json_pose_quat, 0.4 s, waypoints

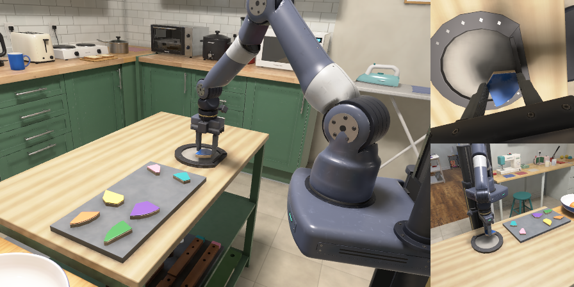R 447 -307 847, 0 0 -100, -96 26 0, 50. Base. Camera 280 688 1306, 12 -91 -40, -99 -16 6
{"arm": {"position": [0.447, -0.307, 0.847], "rotation": [0.001, 0.607, -0.795, -0.001], "gripper": 0.050}, "base": [0.000, 0.000, 0.000]}

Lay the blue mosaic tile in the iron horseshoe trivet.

{"arm": {"position": [0.445, -0.306, 0.837], "gripper": 0.040}}
